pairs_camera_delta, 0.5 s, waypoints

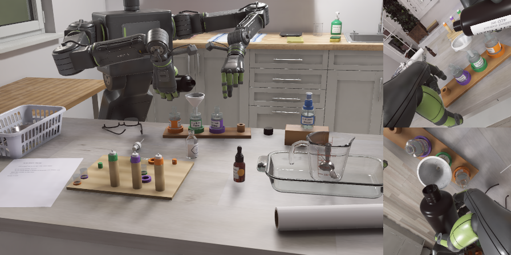R -54 -149 1524, 18 0 98, -3 100 1, 48, tips 16 16 124, 22 79 125, 4 80 126, -13 76 122, -28 72 109. L 125 -115 1553, -2 99 12, 25 -12 96, 54, tips 15 0 125, 15 -94 126, 6 -43 74, -10 -40 66, -21 -39 60. Base. Camera 512, -3 -95 -32

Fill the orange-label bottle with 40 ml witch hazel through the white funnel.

R: position x=-20 y=-1 z=-6 rotation rx=-3.2 ry=+0.9 rz=-2.5 grip=-14 thumb thumb_x=+5 thumb_y=+52 thumb_z=-21 index index_x=-2 index_y=-30 index_z=-8 middle middle_x=+0 middle_y=-19 middle_z=-5 ring ring_x=+1 ring_y=-7 ring_z=-1 little little_x=+0 little_y=+0 little_z=+0 | L: position x=-9 y=-13 z=-11 rotation rx=+1.2 ry=+0.7 rz=-2.1 grip=-1 thumb thumb_x=+0 thumb_y=+0 thumb_z=+0 index index_x=+0 index_y=+0 index_z=+0 middle middle_x=+0 middle_y=+0 middle_z=-1 ring ring_x=+0 ring_y=+0 ring_z=+0 little little_x=+0 little_y=+0 little_z=+0 | base forward=+0 left=+0 turn_left=+0.0
